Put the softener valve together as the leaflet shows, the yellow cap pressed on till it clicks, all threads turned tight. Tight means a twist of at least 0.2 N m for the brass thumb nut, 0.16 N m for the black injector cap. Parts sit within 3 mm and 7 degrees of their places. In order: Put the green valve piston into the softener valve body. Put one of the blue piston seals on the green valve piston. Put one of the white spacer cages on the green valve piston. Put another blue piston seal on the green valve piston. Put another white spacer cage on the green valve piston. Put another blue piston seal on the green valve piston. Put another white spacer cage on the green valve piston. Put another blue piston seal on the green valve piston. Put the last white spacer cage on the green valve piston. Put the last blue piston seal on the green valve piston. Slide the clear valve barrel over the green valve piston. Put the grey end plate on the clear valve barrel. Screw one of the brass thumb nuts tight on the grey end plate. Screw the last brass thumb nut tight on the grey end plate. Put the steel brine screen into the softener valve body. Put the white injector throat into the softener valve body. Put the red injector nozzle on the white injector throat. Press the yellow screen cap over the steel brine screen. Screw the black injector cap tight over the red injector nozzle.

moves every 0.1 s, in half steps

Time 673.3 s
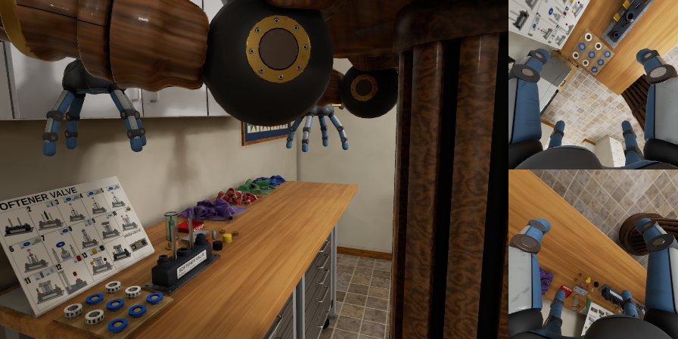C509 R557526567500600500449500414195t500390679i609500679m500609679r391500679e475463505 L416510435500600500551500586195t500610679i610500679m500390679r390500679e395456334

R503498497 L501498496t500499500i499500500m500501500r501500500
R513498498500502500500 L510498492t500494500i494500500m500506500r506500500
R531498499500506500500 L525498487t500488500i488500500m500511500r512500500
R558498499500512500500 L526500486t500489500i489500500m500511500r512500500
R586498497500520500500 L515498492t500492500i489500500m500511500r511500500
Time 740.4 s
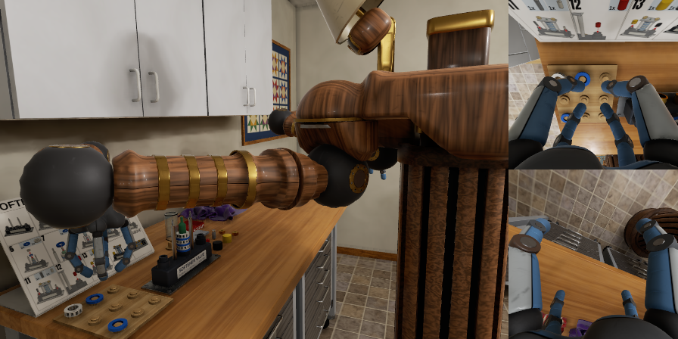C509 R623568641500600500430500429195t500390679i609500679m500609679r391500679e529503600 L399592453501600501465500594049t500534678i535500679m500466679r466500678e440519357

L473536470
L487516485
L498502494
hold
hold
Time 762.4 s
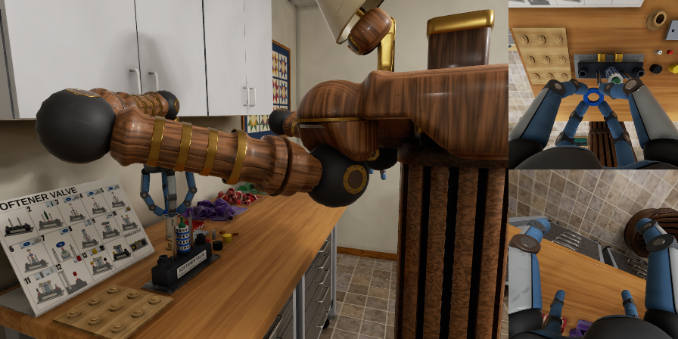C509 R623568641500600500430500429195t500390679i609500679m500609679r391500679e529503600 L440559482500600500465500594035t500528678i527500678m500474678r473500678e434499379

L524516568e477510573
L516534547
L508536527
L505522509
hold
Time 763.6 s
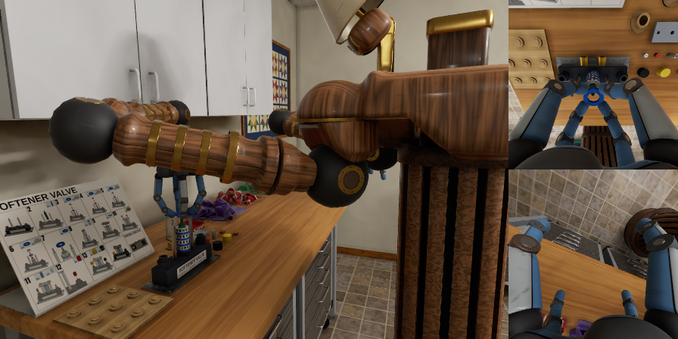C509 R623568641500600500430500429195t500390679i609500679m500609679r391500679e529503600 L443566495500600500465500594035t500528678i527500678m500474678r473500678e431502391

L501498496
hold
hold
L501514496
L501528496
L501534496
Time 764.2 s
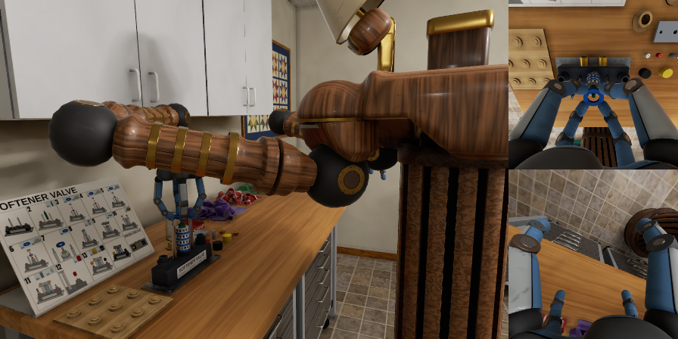C509 R623568641500600500430500429195t500390679i609500679m500609679r391500679e529503600 L443569494500600500465500594035t500528678i527500678m500474678r473500678e430503391

L501532498
L501526498
L503520497
L501510498
hold
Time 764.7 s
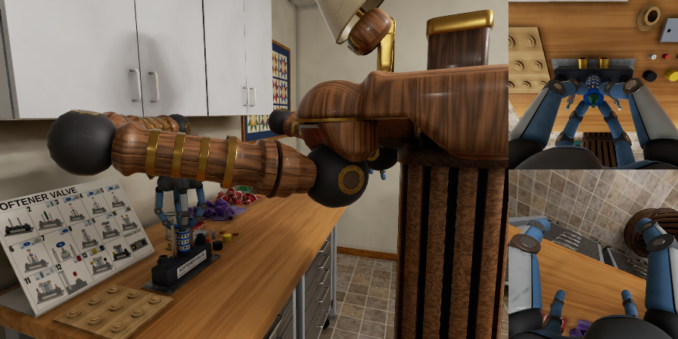C509 R623568641500600500430500429195t500390679i609500679m500609679r391500679e529503600 L443575494500600500465500594035t500528678i527500678m500474678r473500678e430506391

L501500496
hold
Lt500491496i485501493m500514494
Lt500495498i492501497m500507497r508500497
Lt500501500i499500500m500501500r500500501
L501500498500502500500i501500500m500499500r499500500
Lt500501500i502500500m500498500r499500500
Lt500502499i502500499m500498499r498500499
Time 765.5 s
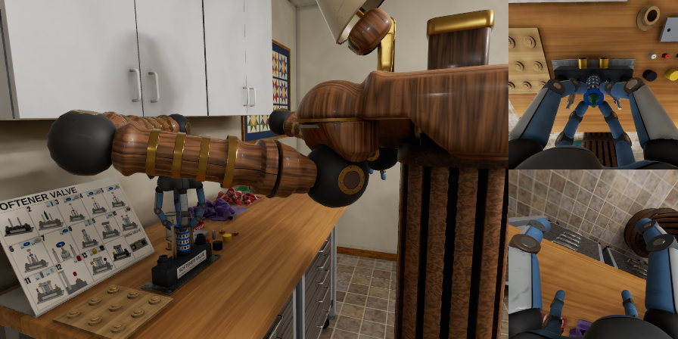C509 R623568641500600500430500429195t500390679i609500679m500609679r391500679e529503600 L443575494500600500466500594038t500530679i529500679m500472679r471500679e430507390

Lt500503499i503500499m500497499r497500499
Lt500505500i505500500m500494500r494500500
Lt500503501
L501484498t500502501m500496501
L501462498i502500500
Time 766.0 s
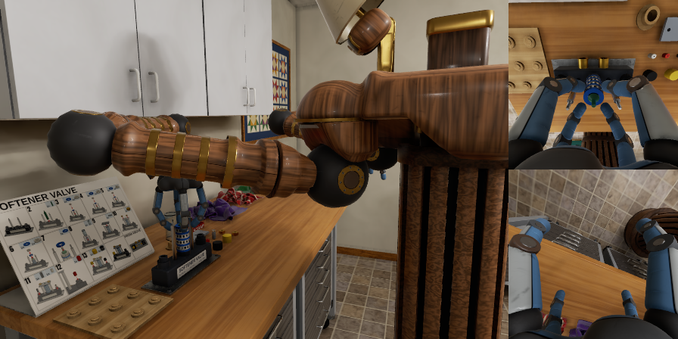C509 R623568641500600500430500429195t500390679i609500679m500609679r391500679e529503600 L443575494500600500466500594049t500535679i534500679m500466678r465500679e430506391

L500438506
L502422520m500499500
L501434548t500506500i506500500m500493500r494500500
L501464577t500508500i508500500m500492500r492500500
L500498594
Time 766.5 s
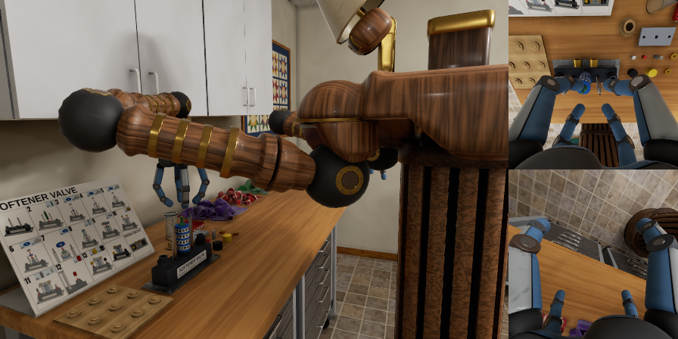C509 R623568640500600500430500429195t500390679i609500679m500609679r391500679e529503600 L443559504500600500466500594060t500540679i539500678m500460679r460500679e430497401

L500524600500498500500
L501544596e493530598
L502558587e495540591
L499570577e498544578
L496574572e500548573
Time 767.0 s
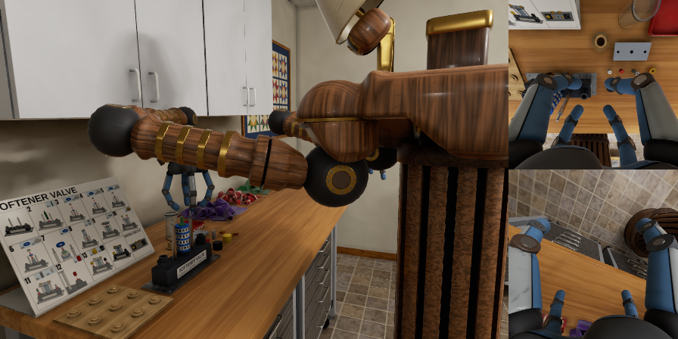C509 R623568641500600500430500429195t500390679i609500679m500609679r391500679e529503600 L443571530501600499465501594066t500543679i543500679m500457679r457500679e429504427

L484560573
L465536581
L450518585
L444512587
L451508575
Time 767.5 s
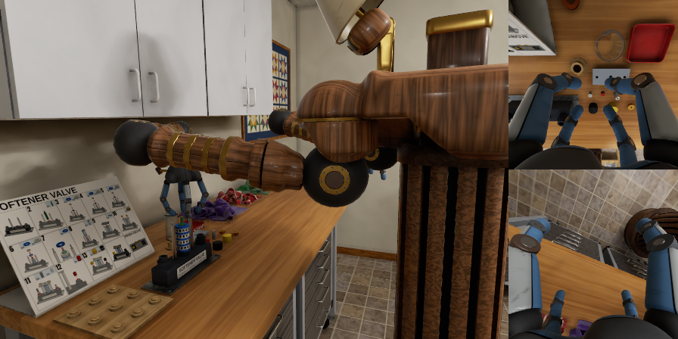C509 R623568641500600500430500429195t500390679i609500679m500609679r391500679e529503600 L433581553501600499465502594066t500543679i543500679m500457679r457500679e433511449

L462504557
L476502532
L490500509
hold
hold
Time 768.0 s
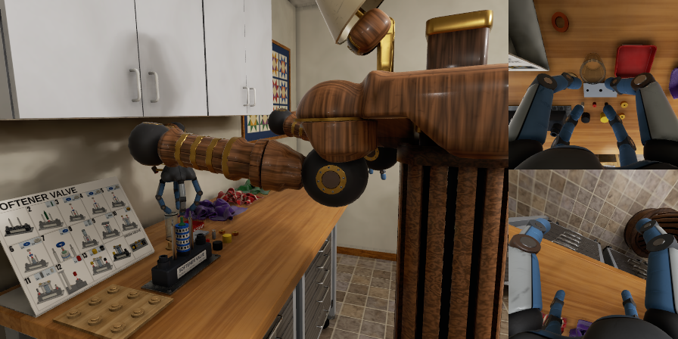C509 R623568641500600500430500429195t500390679i609500679m500609679r391500679e529503600 L428582562501600499465501594066t500543679i543500679m500457679r457500679e437512457

L498500499
L481500506
L463504515
L455514517
L458524514t500497500i498500500m500503500r503500500
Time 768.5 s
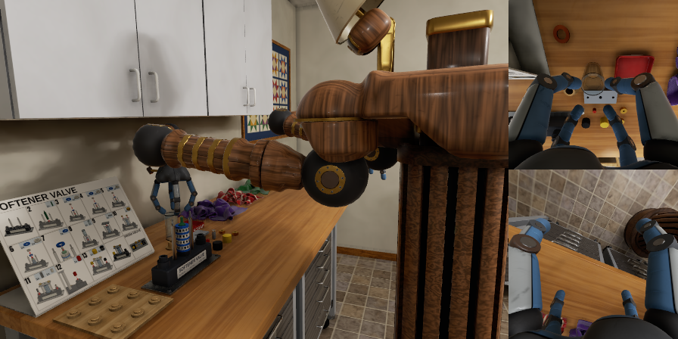C509 R623568641500600500430500429195t500390679i609500679m500609679r391500679e529503600 L421583565501600500465501594066t500543679i543500679m500457679r457500679e438514462

L475532507t500492500i492500500m500508500r508500500
L492536500t500488500i489500500m500512500r512500500
L501524498t500490500i488500500m500511500r511500500
Lt500494498i492500497m500508497r508500497
Lt500488494i483500492m500519491r518500491
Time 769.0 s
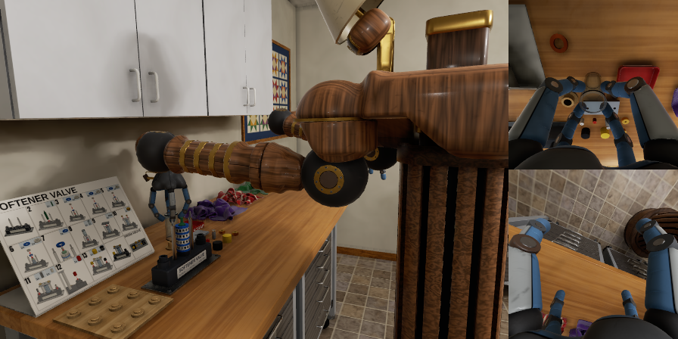C509 R623568641500600500430500429195t500390679i609500679m500609679r391500679e529503600 L417590567500600500465500594047t500533680i533500679m500466680r467500680e439518464

Lt500480488i472500484m500530483r529500483
Lt500478488i471500483m500531482r530499482
Lt500479489i471500484r530499484
hold
Lr529500484
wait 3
L503496495
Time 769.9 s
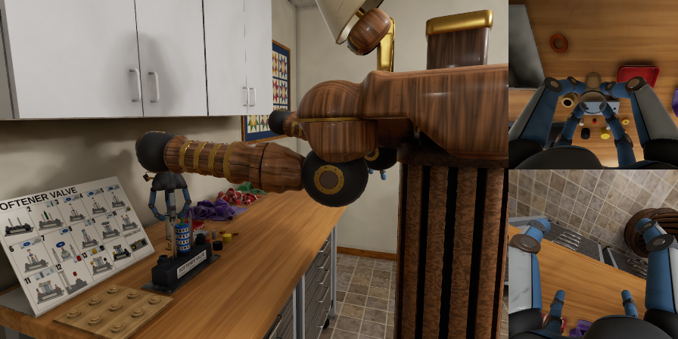C509 R623568641500600500430500429195t500390679i609500679m500609679r391500679e529503600 L417590567500600500465500594044t500531678i532500678m501468678r469500678e439518464

hold
hold
hold
L501478496
L506458492
